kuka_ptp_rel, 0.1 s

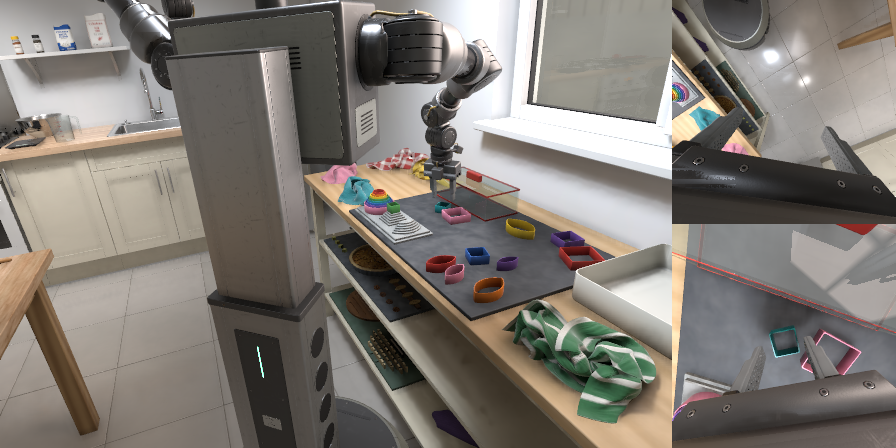R joints 83 14 -127 62 -49 3 -21, 633 -228 71, 13 -4 -99, -26 -96 0, 54. L joints -7 132 10 112 -72 38 125, 380 508 499, 0 0 -100, 0 100 0, 110. Torso joints 848. Base. Camera -730 -452 589, 83 38 -40, 39 -92 -8

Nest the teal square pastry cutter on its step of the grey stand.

R: PTP_REL {A1 -0.03, A2 -0.06, A3 -0.01, A4 -0.08, A5 0.00, A6 0.01, A7 0.00}
L: PTP_REL {A1 0.01, A2 -0.03, A3 -0.06, A4 -0.05, A5 -0.01, A6 -0.01, A7 -0.09}
